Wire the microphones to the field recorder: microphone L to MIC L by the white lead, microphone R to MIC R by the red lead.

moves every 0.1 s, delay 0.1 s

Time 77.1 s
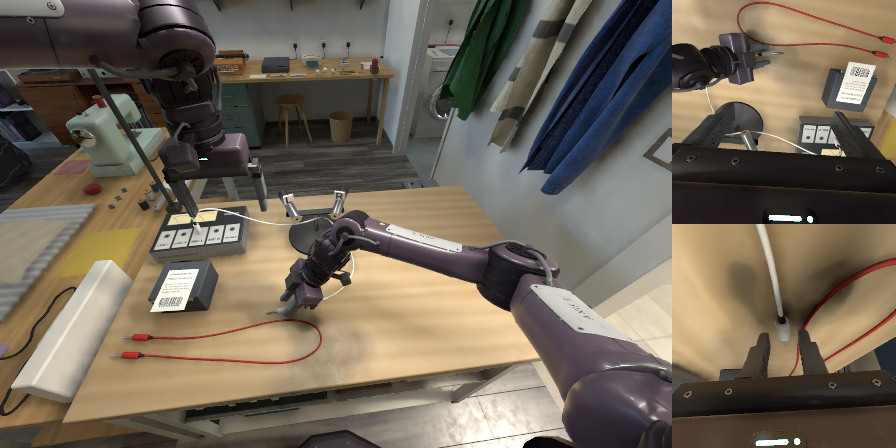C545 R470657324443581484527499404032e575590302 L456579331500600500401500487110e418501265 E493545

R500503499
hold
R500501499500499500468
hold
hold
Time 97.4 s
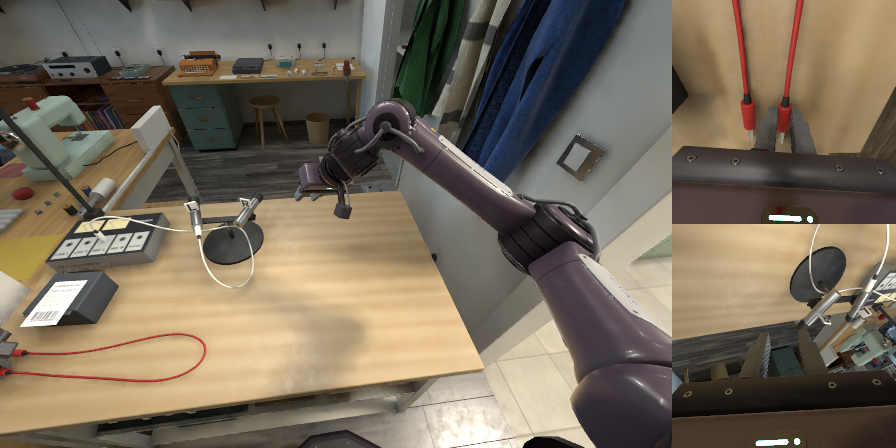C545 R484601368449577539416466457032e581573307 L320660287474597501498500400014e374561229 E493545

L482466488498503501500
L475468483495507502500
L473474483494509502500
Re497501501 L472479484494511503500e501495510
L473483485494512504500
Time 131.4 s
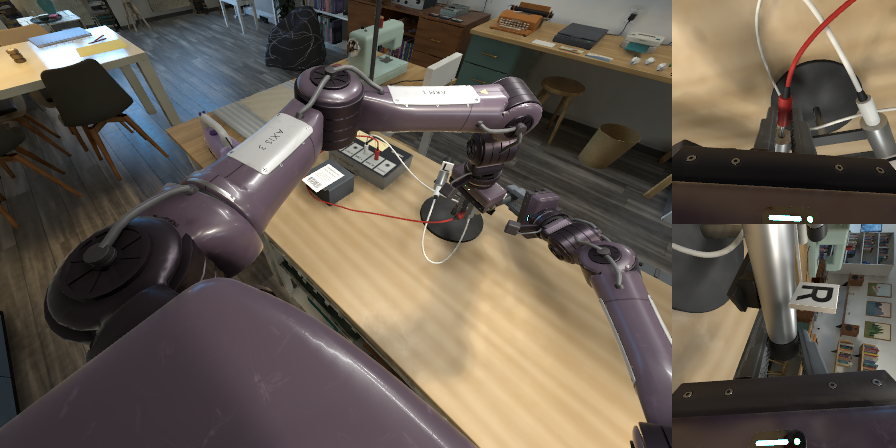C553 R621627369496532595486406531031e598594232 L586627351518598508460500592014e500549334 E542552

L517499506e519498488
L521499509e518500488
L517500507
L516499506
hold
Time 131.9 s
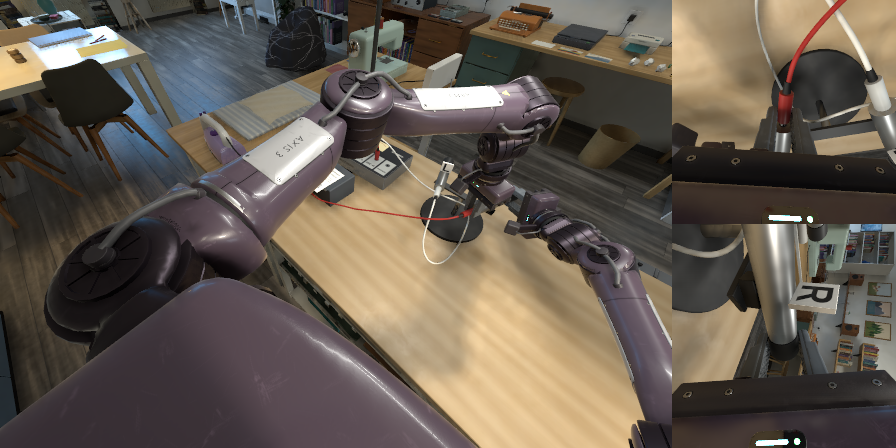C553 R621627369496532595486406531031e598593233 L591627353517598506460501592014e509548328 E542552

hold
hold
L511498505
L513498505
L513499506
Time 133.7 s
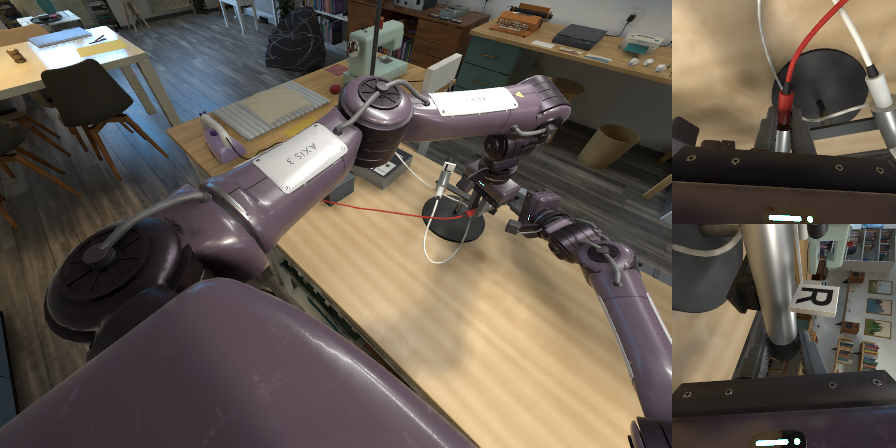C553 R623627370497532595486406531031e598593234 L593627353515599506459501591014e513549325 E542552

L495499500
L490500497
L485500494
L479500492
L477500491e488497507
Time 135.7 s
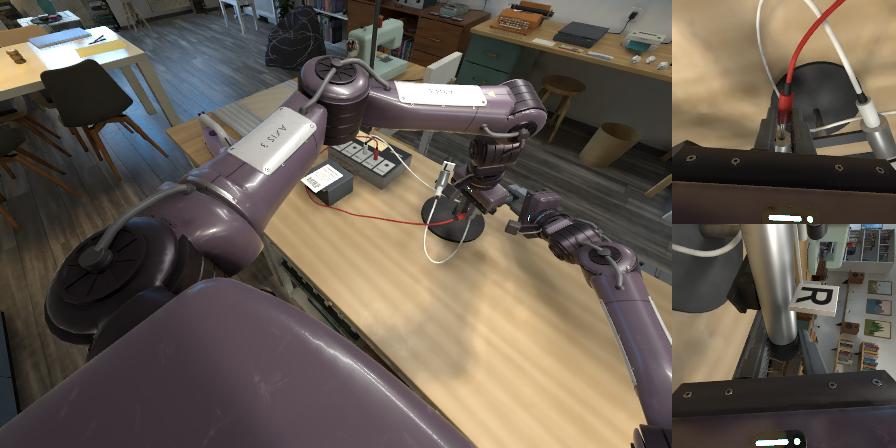C553 R621627369497532595487406531031e597594231 L586627350518598508459500591014e500546332 E542552

L507498502
L509498502
L509498503
L510498503
hold
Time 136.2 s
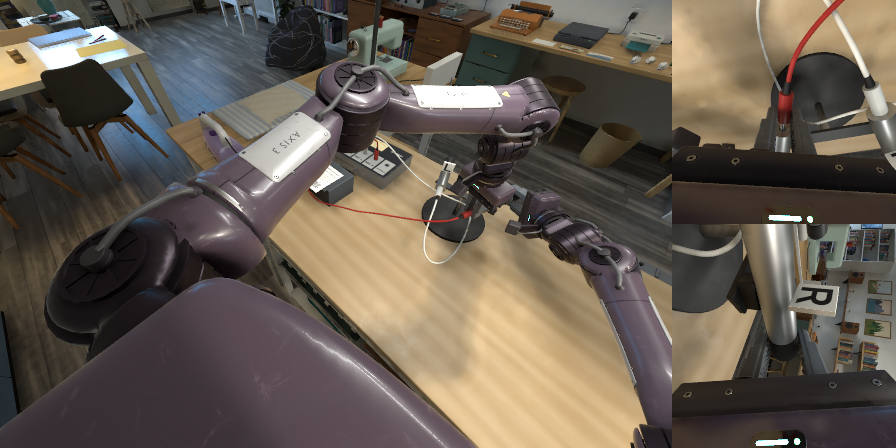C553 R621627369497532595487406531031e597594232 L590627352516598507459500591014e508546328 E542552

R493499498 L505498501
hold
hold
hold
L502498500
L500499499501500498510
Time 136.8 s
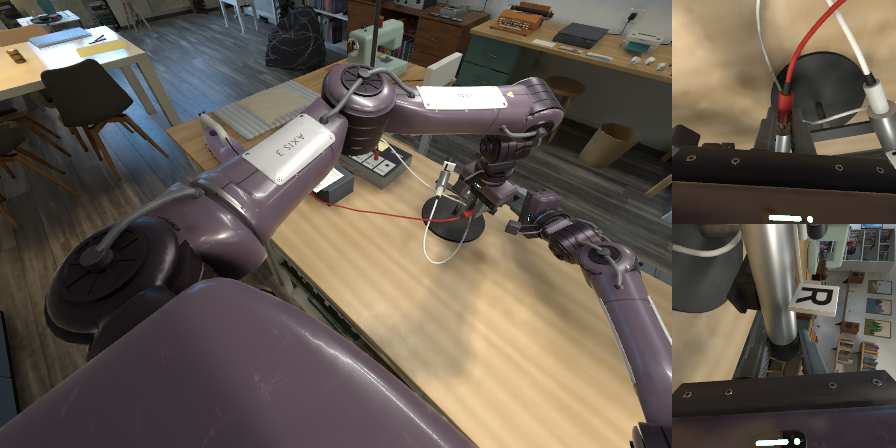C553 R622627369497532595487406531031e597594232 L590627352516598507459500591014e508546328 E542552

L500499498501500498509
hold
hold
L498499499
hold
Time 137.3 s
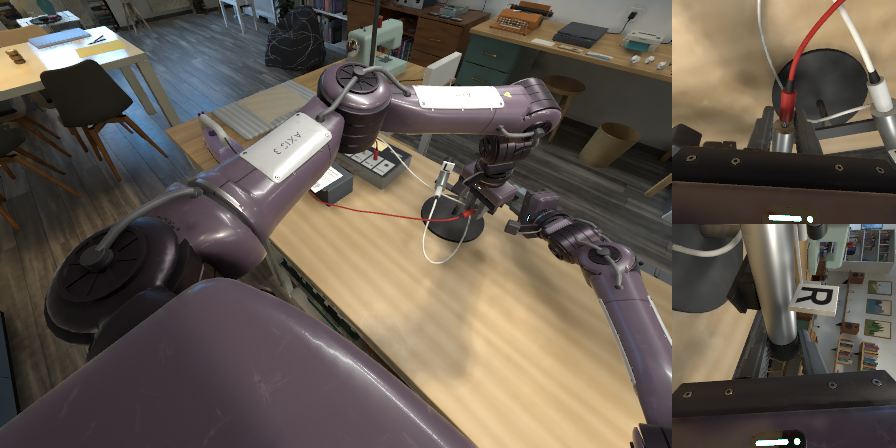C553 R621627369497532595487406531031e597594232 L590627352517598508459500591023e506546329 E542552

L497499499
L493501497
L489503495
L489503495
L492502496
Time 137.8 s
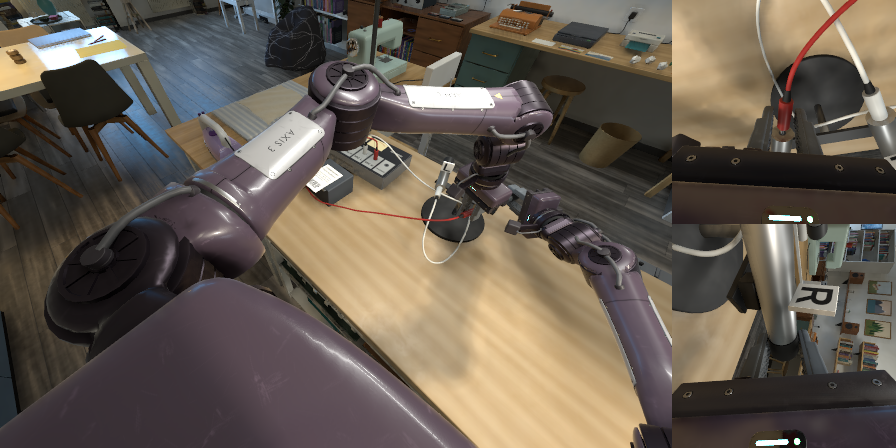C553 R621627369497532595487406531031e597594231 L588628350518598508459500591023e503547331 E542552

L496501497
hold
hold
L498499499500500500477
hold
hold
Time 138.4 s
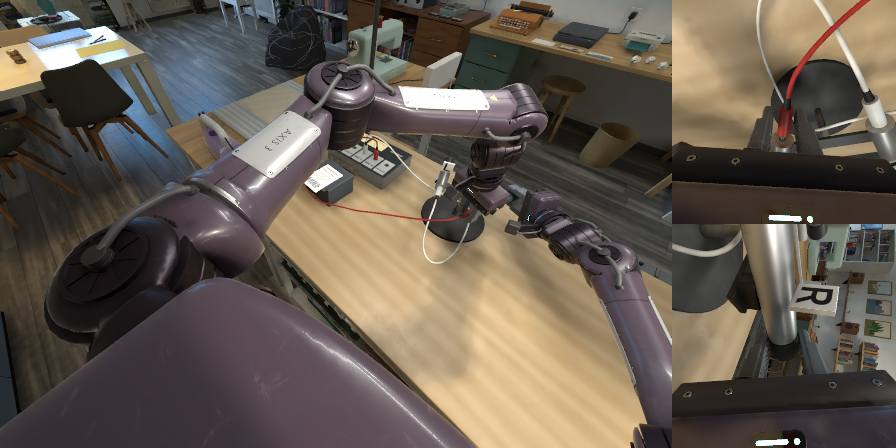C553 R621627369497532595487406531031e597594232 L587629350518598508459500591023e502547331 E542552

hold
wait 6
L497498498
hold
hold
hold
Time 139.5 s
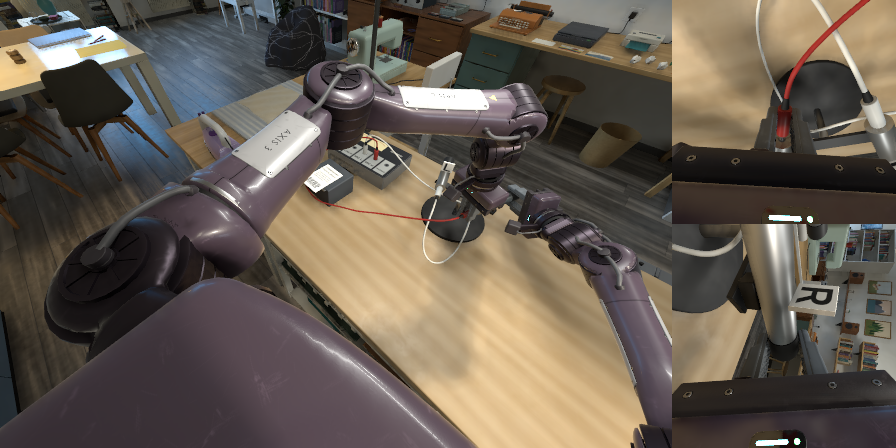C553 R621627369497532595487406531031e597594231 L587629350518598508459500591014e502547331 E542552

hold
L502498500
L506498502
L510499504
L513499505
L513499505
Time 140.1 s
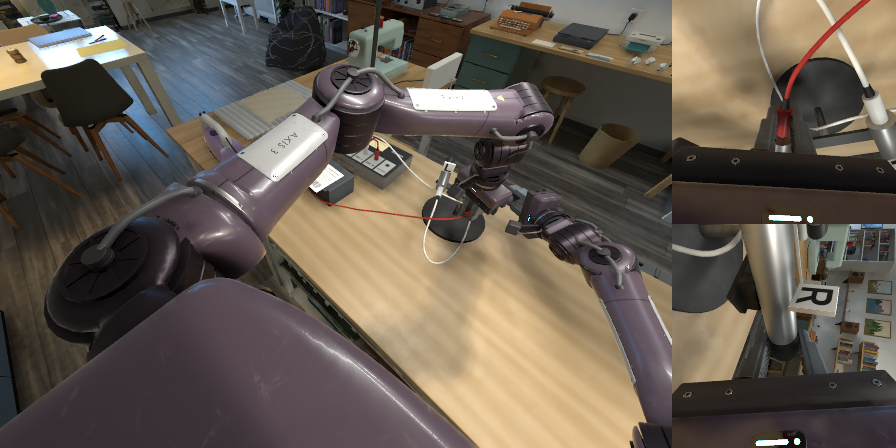C553 R622627369497532595487406531031e597594232 L590629352517598507459500591014e507548329 E542552

L510499504
hold
L509499504
hold
hold
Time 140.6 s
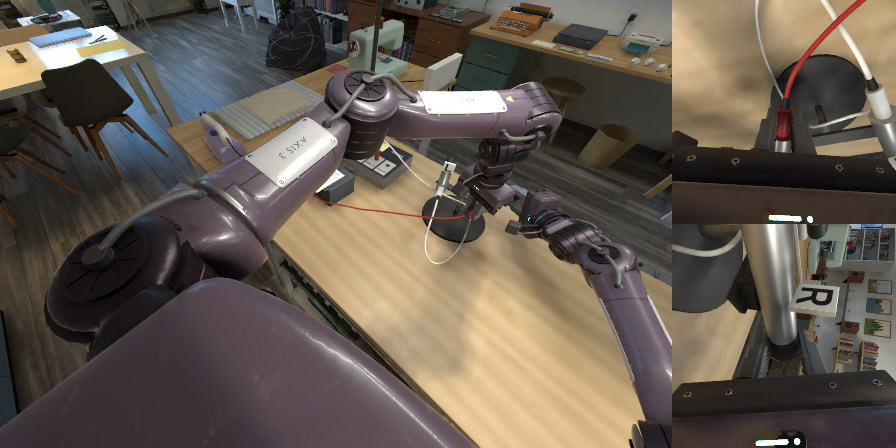C553 R622627369498532595487406531031e598593233 L591629352515599507459500591014e510548327 E542552

hold
L505499502
L502499500
L499499498
L498498497
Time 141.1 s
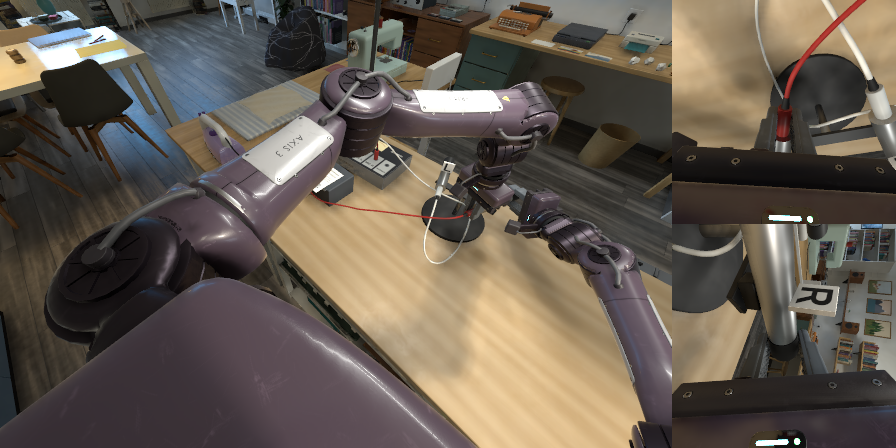C553 R621627369497532595487406531031e597594232 L590629352517598508459500591014e507548329 E542552

L498498497
L498498497
hold
hold
R494499497500499500525 L497498497500500499518
hold
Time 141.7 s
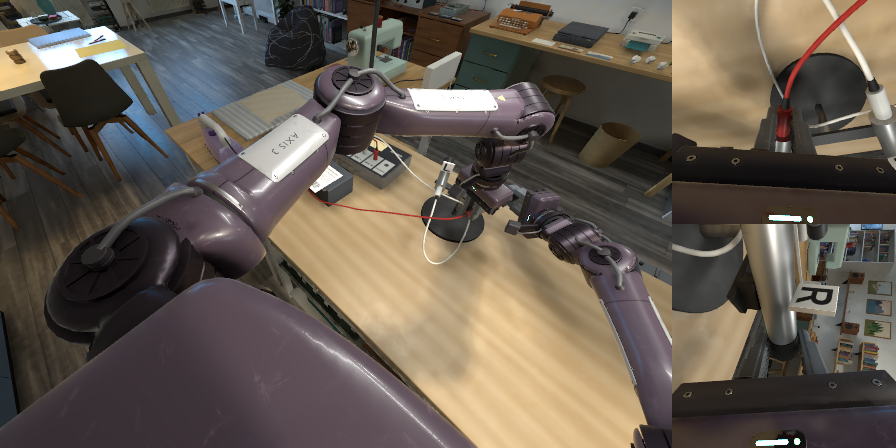C553 R621627369497532595487406531031e597594231 L589629351517598508459500591014e505548329 E542552

hold
hold
R494499498
L499499500
hold
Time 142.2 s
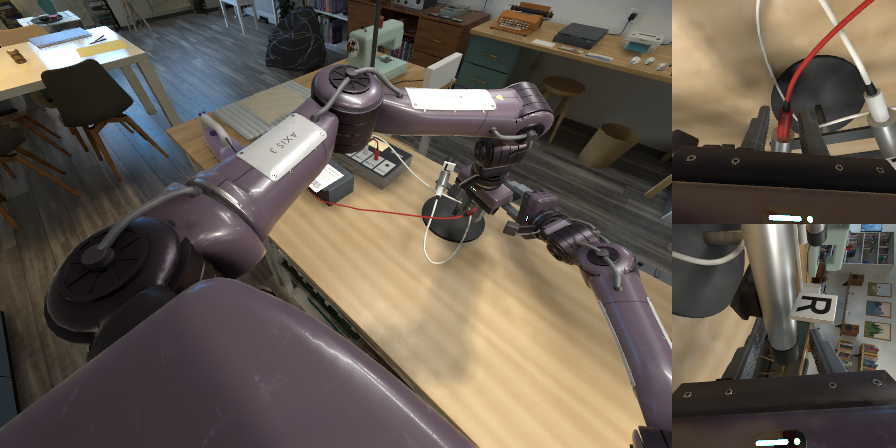C553 R620627369496532595486406531056e597594231 L589628351518598508459500591032e505548330 E542552

hold
R499497496 L498494499
R498494490 L495482497e499487499
R499490482 L493469496e496477499
R500484476 L493459496e495472497
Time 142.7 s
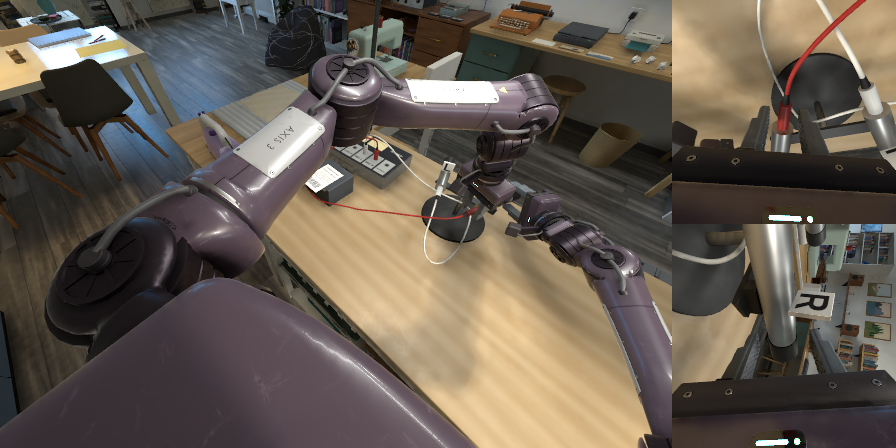C553 R620625365496532595486406531056e599596226 L588621351518598508459500591032e503542330 E542552

R499479473 L494454496e497467493
R499476472 L494452496500500500500e498464490
R500472470 L494452497e499465487
R499469468 L494453497e500468485
R499470470 L495457497e501473485
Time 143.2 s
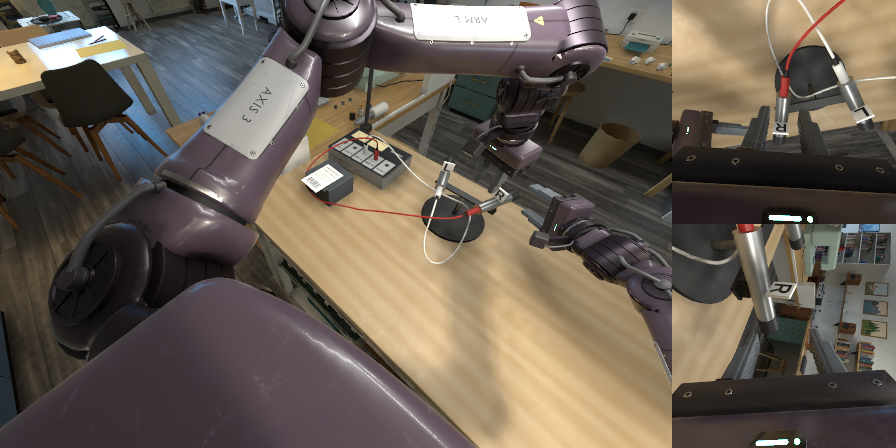C553 R620613351496532595486406531056e604598213 L586598350518598508459500591032e500526327 E542552

R499474476501499499500 L495464497e503479486
R498482482 L496475498e503486488
R499488489 L497484499e503491491
R499494495 L498492500e504495494
R499497498500500500500 L498497500
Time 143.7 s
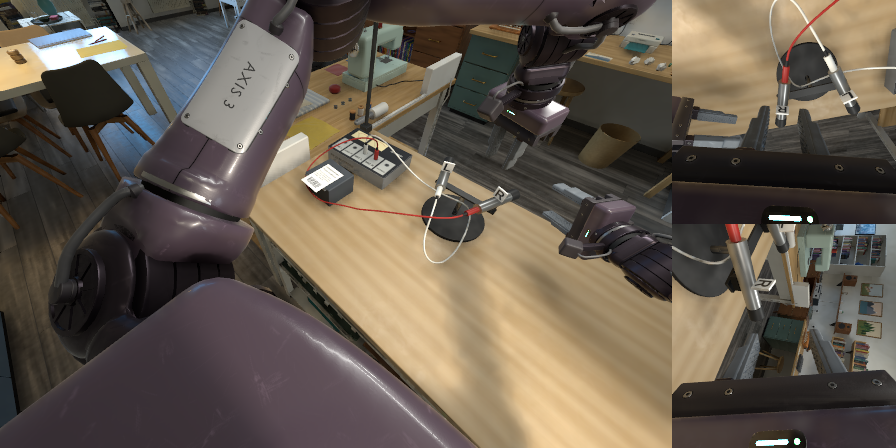C553 R620603341496531595485406530056e608597203 L584583349518598508459500591032e499514322 E542552

hold
hold
hold
hold
hold
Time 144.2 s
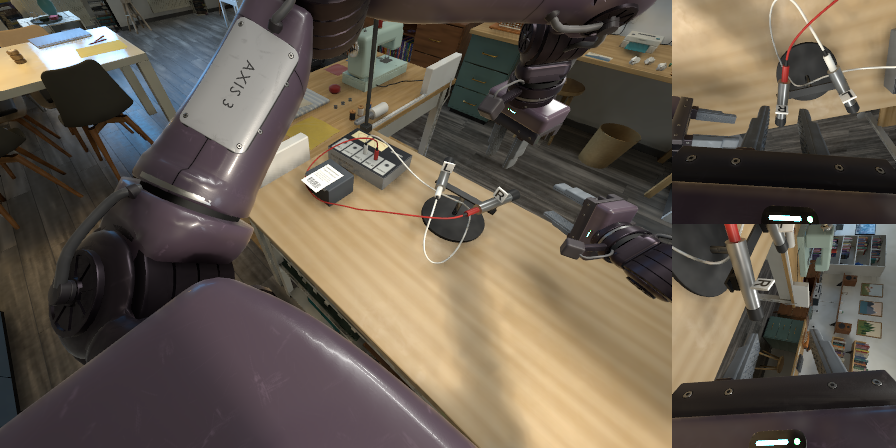C553 R620603341496531595486406531056e608597202 L584583349518598508459500591032e499513321 E542552

L498500500
hold
hold
hold
hold
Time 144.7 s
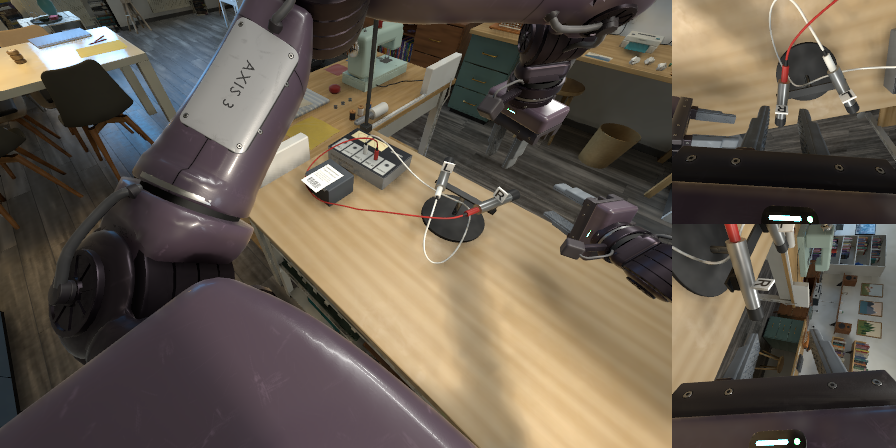C553 R620603341496531595486406531056e608597202 L584583349518598508459500591032e499513321 E542552

done
